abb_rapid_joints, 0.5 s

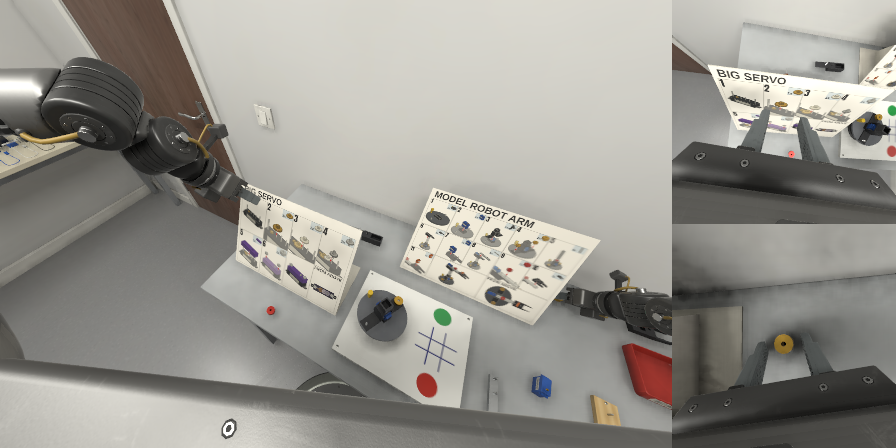R joints 65 71 -122 64 -6 12 -68, 472 -690 20, 48 2 -88, -19 -97 -13, 47. L joints 116 53 -106 130 -63 -7 -42, 508 255 355, 43 -25 -87, -50 -87 0, 40. Torso joints 835. Base. Head 5 50. Camera 127 7 727, 64 6 -77, 9 -100 0
T_ROB_R: MoveAbsJ [65.5,71.5,-121.8,64.2,-6.3,12.0,-68.3], vmax, fine, tool0;
T_ROB_R: g_MoveTo 47.2;
T_ROB_L: MoveAbsJ [115.7,52.7,-106.0,130.0,-63.4,-7.3,-42.5], vmax, fine, tool0;
T_ROB_L: g_MoveTo 39.6;
Set_torso [835.2];
Set_base [0.0,0.0,0.0];
Set_head [5.1,50.0];

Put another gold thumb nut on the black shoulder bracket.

T_ROB_R: MoveAbsJ [65.4,71.3,-121.7,64.0,-6.2,12.1,-68.3], vmax, fine, tool0;
T_ROB_R: g_MoveTo 8.8;
